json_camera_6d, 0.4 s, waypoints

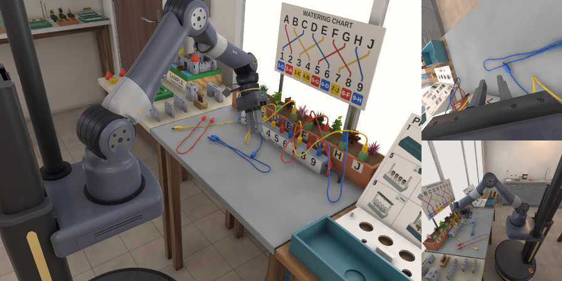R 153 -37 1220, 17 99 -3, -55 12 83, 26. Base. Camera 1532, 1 -85 -53
{"arm": {"position": [0.153, -0.037, 1.220], "rotation": [-0.819, 0.123, -0.560, -0.549, 0.115, 0.828], "gripper": 0.026}, "base": [0.000, 0.000, 0.000]}

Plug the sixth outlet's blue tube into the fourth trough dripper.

{"arm": {"position": [0.150, -0.016, 1.224], "rotation": [-0.579, -0.004, -0.815, -0.805, -0.157, 0.573], "gripper": 0.026}, "base": [0.000, 0.000, 0.000]}
